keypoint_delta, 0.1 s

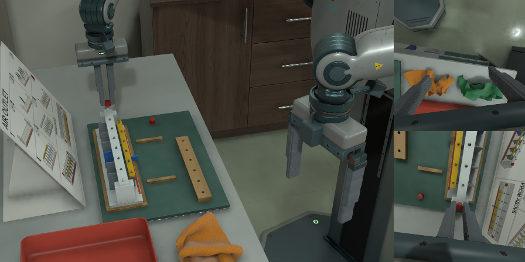R -246 834 1356, 1 100 0, -97 1 -24, 15. L 210 680 793, 0 100 0, 52 0 -86, 128. Base. Camera 958, 0 57 82, 100 0 0

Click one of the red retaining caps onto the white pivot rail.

R499504499485500496514499503 L500499501501501500501501500 B500500500
